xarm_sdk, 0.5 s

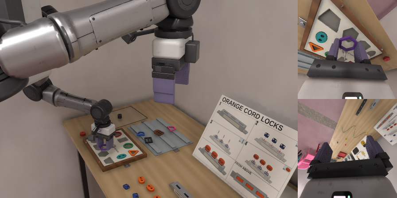R 598 -109 558, 0 0 -100, 0 100 0, 94. L 157 326 61, 0 1 -100, -99 16 0, 43. Base. Camera 757 -636 778, -34 85 -41, 93 36 -2
right.set_servo_cartesian([598.3, -109.1, 557.6, 180.0, -0.1, -180.0])
right.set_gripper_position(850)
left.set_servo_cartesian([157.3, 325.8, 61.3, 179.9, 0.3, -99.1])
left.set_gripper_position(385)
base.move(0.0, 0.0, 0.0)

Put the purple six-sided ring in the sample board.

right.set_servo_cartesian([598.8, -108.7, 558.0, 180.0, 0.0, -180.0])
left.set_servo_cartesian([150.3, 321.8, 39.1, 180.1, 0.2, -99.5])
left.set_gripper_position(342)
